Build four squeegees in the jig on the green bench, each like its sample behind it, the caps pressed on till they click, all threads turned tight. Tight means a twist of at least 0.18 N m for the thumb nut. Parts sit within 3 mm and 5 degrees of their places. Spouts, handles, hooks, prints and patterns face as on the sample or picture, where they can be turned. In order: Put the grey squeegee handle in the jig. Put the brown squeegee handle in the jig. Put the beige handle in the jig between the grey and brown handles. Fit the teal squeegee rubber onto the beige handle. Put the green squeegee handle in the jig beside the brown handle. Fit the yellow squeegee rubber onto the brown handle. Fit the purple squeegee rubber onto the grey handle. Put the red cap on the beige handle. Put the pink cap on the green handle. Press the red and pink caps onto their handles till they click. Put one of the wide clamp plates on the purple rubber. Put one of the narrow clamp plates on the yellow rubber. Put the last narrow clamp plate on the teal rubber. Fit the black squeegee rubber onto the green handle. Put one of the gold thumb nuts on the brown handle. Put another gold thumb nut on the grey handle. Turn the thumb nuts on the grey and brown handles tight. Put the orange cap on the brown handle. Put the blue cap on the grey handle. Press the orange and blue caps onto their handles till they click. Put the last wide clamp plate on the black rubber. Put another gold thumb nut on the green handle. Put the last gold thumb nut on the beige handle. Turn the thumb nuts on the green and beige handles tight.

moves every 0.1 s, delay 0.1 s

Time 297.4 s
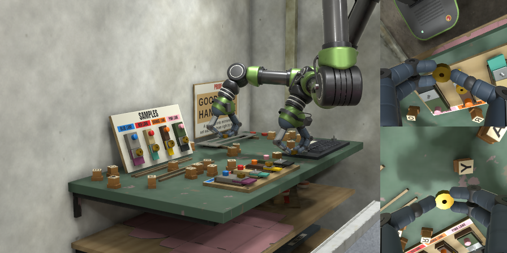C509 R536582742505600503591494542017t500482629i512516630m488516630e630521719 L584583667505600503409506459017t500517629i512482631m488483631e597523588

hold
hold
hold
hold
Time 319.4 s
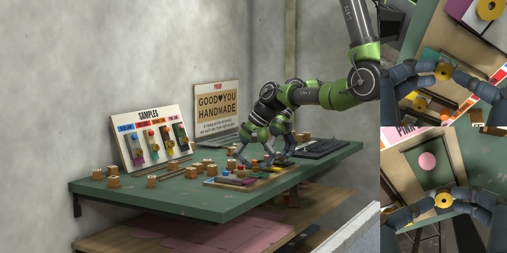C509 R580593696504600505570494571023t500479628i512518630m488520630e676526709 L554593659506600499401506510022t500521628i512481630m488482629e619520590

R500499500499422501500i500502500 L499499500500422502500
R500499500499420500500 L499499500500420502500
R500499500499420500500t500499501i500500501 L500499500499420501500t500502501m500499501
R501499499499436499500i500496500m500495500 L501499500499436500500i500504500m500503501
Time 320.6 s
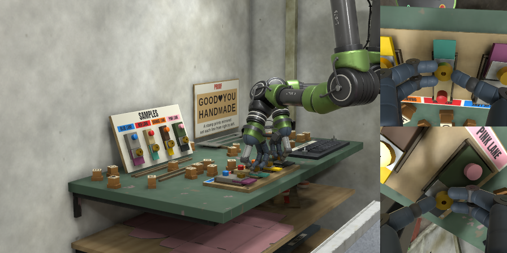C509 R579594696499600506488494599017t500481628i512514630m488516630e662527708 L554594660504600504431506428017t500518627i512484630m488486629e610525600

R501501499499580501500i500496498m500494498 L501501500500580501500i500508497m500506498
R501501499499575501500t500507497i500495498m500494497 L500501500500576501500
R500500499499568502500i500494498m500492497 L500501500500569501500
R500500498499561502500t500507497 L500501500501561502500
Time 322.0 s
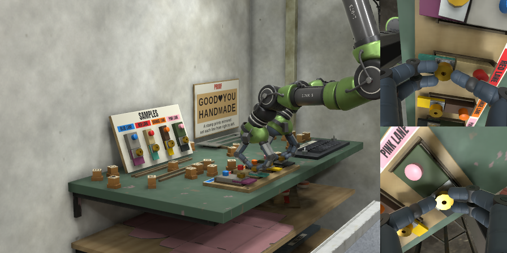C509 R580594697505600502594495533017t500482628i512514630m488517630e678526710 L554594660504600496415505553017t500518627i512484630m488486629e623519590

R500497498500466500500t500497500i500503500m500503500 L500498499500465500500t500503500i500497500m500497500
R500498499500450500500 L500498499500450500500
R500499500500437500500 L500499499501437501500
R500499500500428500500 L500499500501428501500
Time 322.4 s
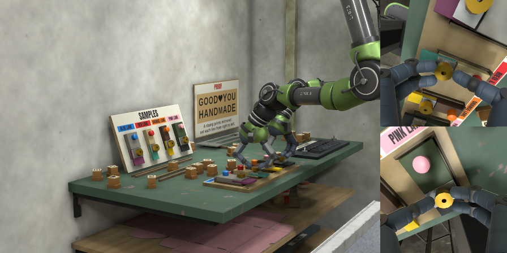C509 R580593696505600504581494559022t500479628i512517630m488519630e677526709 L554593659506600498403506525022t500521628i512482630m488484630e620520590

R500499499499423500500i500503500m500501500 L499499501500423502500i500499500m500497500
R500499499499421500500m500501500 L499499501499421501500t500499501i500498500m500497500
R500499500499420500500 L500499500499420501500t500500501
R501499500499428500500t500503501i500496500m500495500 L501499500499427500500t500497502i500505500m500504501
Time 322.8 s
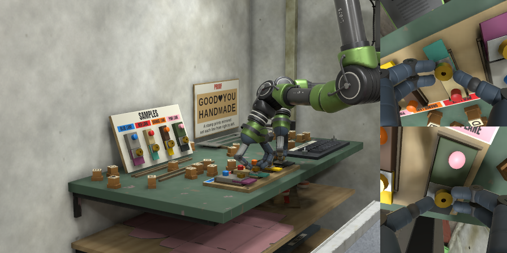C509 R580593696501600506512494599024t500478628i512519630m488520630e667527708 L554593659504600503416506446024t500521628i512480630m488481630e612523596

R501500499499450499500m500495500 L501500499499450500500t500497501i500505500m500504501
Rt500498501 Lt500496500m500504500
R501501499500490499500t500501500i500501500m500501500 Lt500499500i500500499m500500499
R501501500500504500500t500504498i500499499m500498499 L502501500500504500500t500496497i500502498m500502498
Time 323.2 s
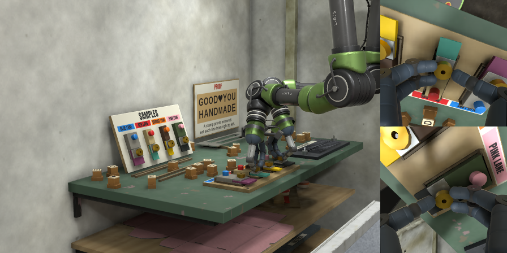C509 R579593696497600504450495587020t500480629i512516630m488517630e658527708 L553593659501600505464505407019t500519629i512483631m488484631e608526603

R501502500500529500500t500509496i500496498m500495498 L502502500500528499500t500493495i500505497m500505497
R500503500500553500500t500509495i500494497m500494497 L501503500500553499500t500494496m500504498
R501502500500570500500t500509496i500494498m500493497 L501502500500570500500t500495498
R501502500500577500500 L501502500500577500500t500495498i500506498m500504499
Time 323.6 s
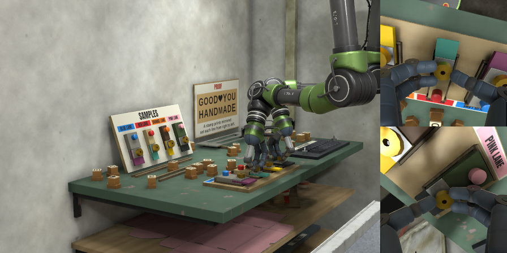C509 R579594696498600505471494595017t500482628i512516629m488517630e661527708 L553594660503600505445506417017t500517628i512483629m488485629e609525601

R501501499499580501500 L501501499499579501500t500494497i500507498
R501501499499578501500m500493497 L501501499499578501500
R501501499499572502500 L500501499500572502500
R501501499499565502500 L500501499501565501500
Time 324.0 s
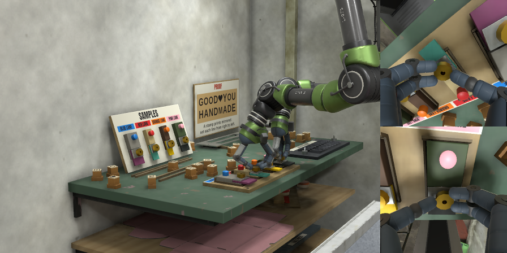C509 R579594697504600506554493584017t500482628i512515629m488517630e672527708 L554594660507600500401507488016t500517628i512483630m488485629e616522592

R500500498499552502500t500504498i500497499m500496498 L500500499501552502500t500496499i500504499m500503499
R500499498499533502500t500501500i500499500m500499500 L499499499501533502500t500499500i500501500m500501500
R500498498499508502500t500499500i500501500m500501500 L499498499501509502500t500501500i500499500m500499500
R500498499500481501500t500497500i500503500m500503500 L499498499501482501500t500503500i500497500m500497500
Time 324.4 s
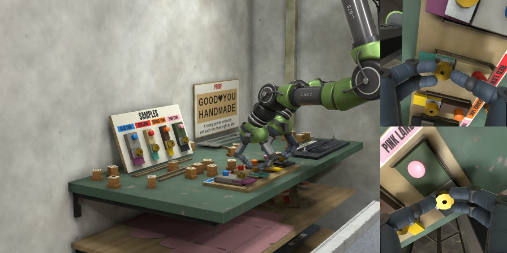C509 R580594696506600502593494537018t500482628i512516630m488517630e678526710 L554594660505600496412506548017t500518628i512483630m488485629e622520590

R500498499500461500500 L500498499501461500500
R500498499501445500500 L500499499501445500500
R500499499500434500500 L500499499500433501500
R500499499499426501500i500502500m500501500 L499499500500426501500
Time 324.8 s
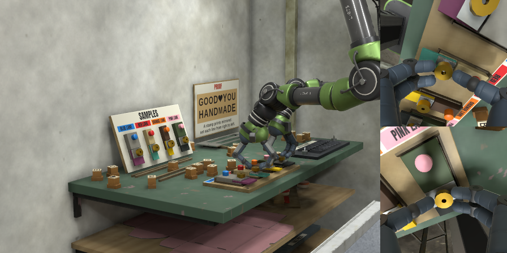C509 R580593696505600504576494564023t500479628i512518630m488519630e676526709 L554593659506600499402506519023t500521628i512480630m488482629e619520590

R500499500499422501500t500500501i500502501 L499499500500422502500t500499499
R500499500499420500500 L499499501500420501500
R500499500499420500500i500500501 L500499500499420501500t500501501i500500501m500500501
R501499499499436499500t500504500i500495500m500496500 L500499500499436500500t500497502i500504501m500504501
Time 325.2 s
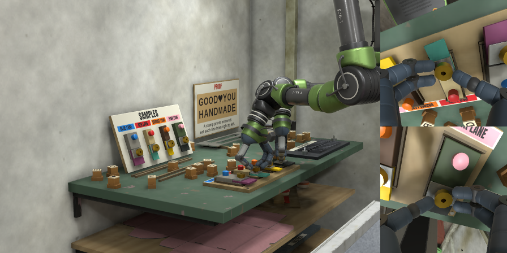C509 R580594696499600506503494600025t500479629i512520630m488520630e666527708 L554593659504600504421506439022t500520627i512480630m488482629e612524596

R501500499499460499500t500500501i500495500 L501500499499460500500
Rt500499500i500495500m500496500 Lt500496501i500505500
Rt500501500i500500499m500501500 Lt500499499i500501499m500501499
R501501500500514500500t500505498i500499499m500499500 L502502500500514500500t500496497i500504498m500504498
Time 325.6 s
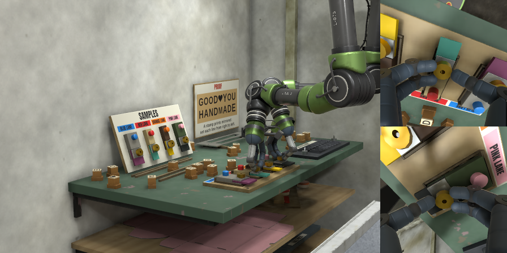C509 R579594696497600504449495586020t500479630i512516631m488517630e658527708 L553593659501600505466505406018t500518630i512482631m488484631e608526603

R501502500500539500500t500507497i500498498m500498499 L501503500500539500500t500492494i500506496m500506496
R501503500500562500500t500505498i500498499 L501503500499561500500m500506497
R501502499500574500500t500504498i500497499m500497499 L501502499499574500500t500492496i500507497m500507497
R501501499500578500500t500505498m500497499 L501502499499579500500i500508497
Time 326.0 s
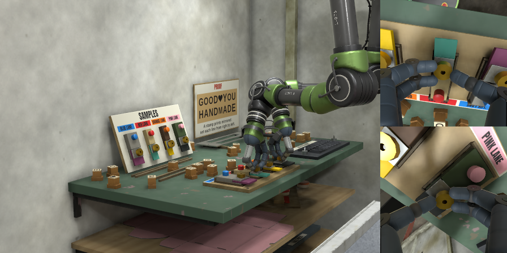C509 R579594696498600506478494597018t500482629i512516629m488517630e662527708 L553594660503600505439506421016t500517627i512483630m488485629e610525600

R501501499499580500500t500506497i500496499m500496498 L501501499499581500500
R501501499499576501500i500495498m500495498 L501501498500576501500
R501501499499569502500t500507497i500494498 L500501498500570502500
R500500499499561502500t500508496m500494497 L500501498501562502500
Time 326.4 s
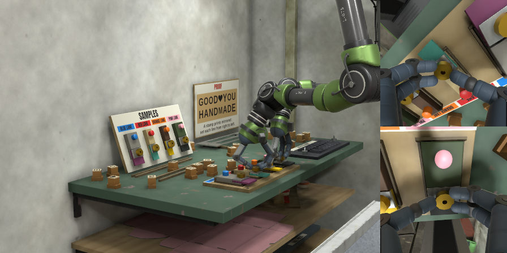C509 R579594697505600505561493579017t500482628i512516629m488517630e673527708 L554594660507600500400507496016t500517627i512483630m488485629e616522592

R500500498499544503500 L499501498501545502500
R499500498499526502500 L499501499501526502500
hold
hold
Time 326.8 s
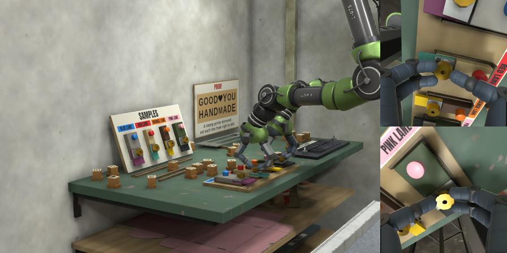C509 R580594696505600502593495536017t500482628i512516630m488517630e678526710 L554594660505600497413506549016t500517627i512483630m488485630e623520590

hold
hold
R500499499t500504498i500496498m500496498 L498500499t500496499i500505498m500504499
R500498499500497500500t500501500i500499500m500499500 L498499498500498500500t500499500i500501500m500501500
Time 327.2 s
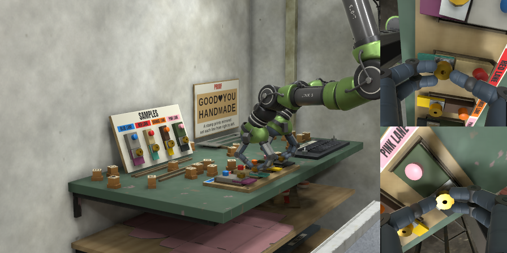C509 R579594696505600501594495533017t500482628i512516630m488517630e678526710 L554594660504600497415505552016t500517627i512483630m488485630e623519590

R500497499501482500500t500499500i500501500m500501500 L498498498500483500500t500501500i500499500m500499500
R501497499501465500500t500497500i500503500m500503500 L498498498500466500500t500502500i500497500m500497500
R501498500500450500500 L499499499500450501500t500502500
R501499500500438500500 L500499499500437501500
